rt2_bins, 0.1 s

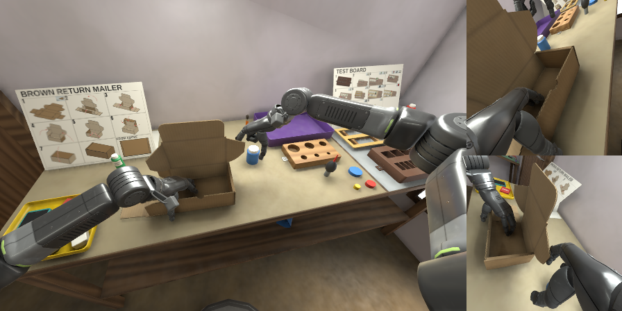R 534 -189 131, -15 9 -98, 69 73 -3, 63, tips 15 8 124, 24 87 125, 7 86 125, -10 40 66, -22 39 60. L 458 57 19, -6 -5 -100, -75 66 1, 96, tips 16 11 123, 21 -105 124, 4 -105 125, -13 -106 122, -28 -104 102. Base. Camera 112 -20 540, 70 -18 -69, -23 -97 2

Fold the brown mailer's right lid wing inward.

0 121 130 127 126 126 124 88 128 128 128 128 128 128 128 128 128 128 128 128 128 128 128 128 128 128 128 128 128 0 128 128 128 128 128 128 128 128 128 128 128 128 128 128 128 128 128 128
